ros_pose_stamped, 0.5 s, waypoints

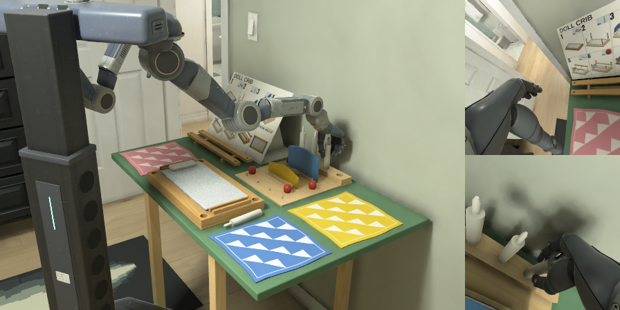R 608 -573 88, 0 0 -100, 82 -57 0, 24, tips 15 27 125, 21 66 125, 4 66 125, -12 65 122, -28 67 109. L 583 110 336, 2 1 -100, -100 -1 -2, 96, tips 15 12 123, 21 -106 124, 4 -106 125, -13 -107 122, -28 -104 102. Base. Camera -1029 -873 783, 85 35 -40, 38 -93 0
right_pose: {position: {x: 0.6081, y: -0.5730, z: 0.0881}, orientation: {x: -0.887, y: -0.462, z: 0.001, w: 0.001}}
right_gripper: {position: 0.0241}
right_thumb: {thumb_x: 0.0154, thumb_y: 0.0269, thumb_z: 0.1248}
right_index: {index_x: 0.0209, index_y: 0.0657, index_z: 0.1253}
right_middle: {middle_x: 0.0038, middle_y: 0.0662, middle_z: 0.1255}
right_ring: {ring_x: -0.0125, ring_y: 0.0653, ring_z: 0.1219}
right_little: {little_x: -0.0278, little_y: 0.0672, little_z: 0.1090}
left_pose: {position: {x: 0.5825, y: 0.1102, z: 0.3364}, orientation: {x: -0.710, y: 0.704, z: -0.004, w: 0.009}}
left_gripper: {position: 0.0960}
left_thumb: {thumb_x: 0.0150, thumb_y: 0.0120, thumb_z: 0.1231}
left_index: {index_x: 0.0211, index_y: -0.1057, index_z: 0.1242}
left_middle: {middle_x: 0.0040, middle_y: -0.1062, middle_z: 0.1253}
left_ring: {ring_x: -0.0125, ring_y: -0.1069, ring_z: 0.1215}
left_little: {little_x: -0.0281, little_y: -0.1044, little_z: 0.1022}
base: {forward: 0.0000, left: 0.0000, turn_left: 0.000}

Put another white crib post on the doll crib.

right_pose: {position: {x: 0.6085, y: -0.5735, z: 0.0881}, orientation: {x: -0.887, y: -0.462, z: 0.001, w: 0.001}}
right_gripper: {position: 0.0017}
right_thumb: {thumb_x: 0.0153, thumb_y: 0.0333, thumb_z: 0.1243}
right_index: {index_x: 0.0210, index_y: 0.0608, index_z: 0.1258}
right_middle: {middle_x: 0.0038, middle_y: 0.0608, middle_z: 0.1257}
right_ring: {ring_x: -0.0125, ring_y: 0.0554, ring_z: 0.1220}
right_little: {little_x: -0.0279, little_y: 0.0573, little_z: 0.1090}
left_pose: {position: {x: 0.5825, y: 0.1106, z: 0.3363}, orientation: {x: -0.709, y: 0.705, z: -0.004, w: 0.007}}
base: {forward: -0.0001, left: -0.0006, turn_left: 0.000}
